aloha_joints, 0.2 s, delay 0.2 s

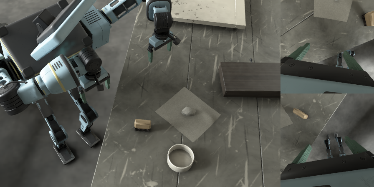R joints 149 8 -86 87 -62 98 -98, 431 30 297, 0 0 -100, 0 -100 0, 110. L joints 17 114 31 110 117 -96 31, 407 419 263, 0 0 -100, 0 -100 0, 110. Torso joints 354. Camera 1145 -325 1347, -45 38 -80, 63 77 1
[0.304, 1.981, 0.542, 1.920, 2.045, -1.684, 0.537, 1.00, 2.609, 0.131, -1.507, 1.519, -1.077, 1.714, -1.702, 1.00, 0.354]

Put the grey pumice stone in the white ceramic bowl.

[0.317, 1.961, 0.538, 1.928, 2.033, -1.679, 0.546, 1.00, 2.609, 0.130, -1.507, 1.518, -1.077, 1.714, -1.701, 1.00, 0.354]
